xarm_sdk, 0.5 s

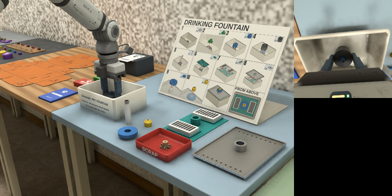R 635 253 45, -1 0 -100, 19 -98 -1, 58. Camera 150 -690 444, 52 77 -37, 82 -57 -6
arm.set_servo_cartesian([634.7, 252.6, 45.4, -179.7, 0.5, 11.0])
arm.set_gripper_position(445)

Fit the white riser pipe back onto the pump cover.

arm.set_servo_cartesian([635.1, 252.7, 49.6, -179.7, 0.5, 11.0])
arm.set_gripper_position(553)
